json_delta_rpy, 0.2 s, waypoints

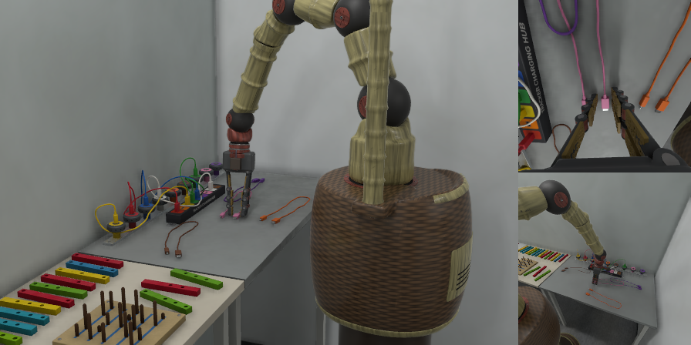R 545 -121 24, -5 15 -99, -95 -32 0, 29. Base. Camera -595 1581 734, 51 -81 -28, -85 -53 0

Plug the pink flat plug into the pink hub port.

{"arm": {"position": {"x": -0.6, "y": 0.2, "z": -3.4}, "rotation": {"roll": 0.1, "pitch": 0.0, "yaw": 0.0}, "grip": 0.00}, "base": {"forward": 0.1, "left": -0.1, "turn_left": 0.0}}
